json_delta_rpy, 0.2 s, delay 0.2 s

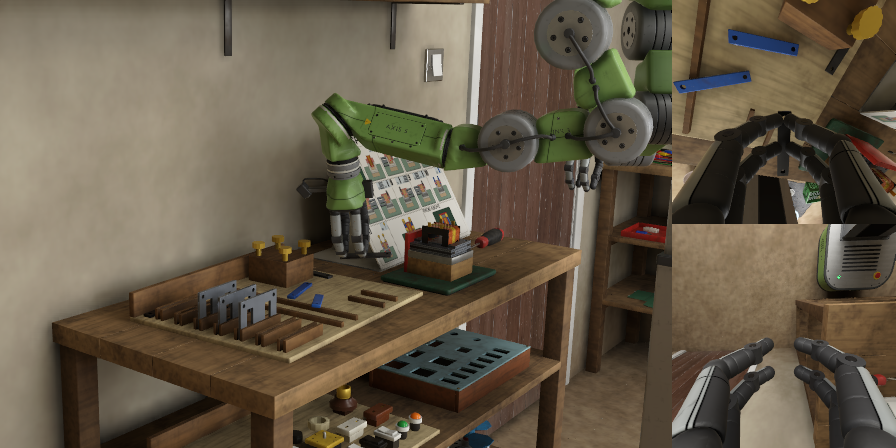R 328 -503 136, 0 0 -100, 0 100 0, 22, tips 19 -19 147, 18 19 146, -18 19 147, -18 -19 146. L 461 251 98, 0 -23 -97, 43 -88 20, 0, tips 19 7 146, 18 -9 146, -18 -10 146, -18 9 147. Base. Camera -532 1642 536, 58 -78 -22, -80 -60 2

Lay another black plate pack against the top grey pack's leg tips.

{"left": {"position": {"x": -8.5, "y": -27.3, "z": 12.5}, "rotation": {"roll": -0.5, "pitch": -1.9, "yaw": -16.6}}}
